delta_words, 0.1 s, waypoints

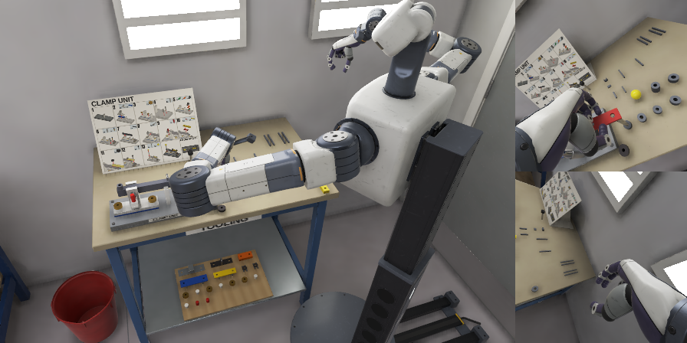R 332 630 1426, 0 100 1, -85 0 53, 36, tips 15 21 124, 24 72 125, 6 72 125, -10 40 66, -22 39 59. L -109 863 1060, 6 100 -1, 34 -3 -94, 10, tips 18 -29 107, 18 -64 108, 7 -44 64, -10 -42 57, -22 -41 52. Base. Camera 1015, 1 63 77, 100 -2 0

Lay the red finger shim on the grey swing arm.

R up 1 away 1 open 1t500499500m500500500r500500499l500500500 L left 76 up 20 near 9 ccw 1 tipleft 1 close 10t500499498i501505498m500500500r501501501l501501501 B500500500
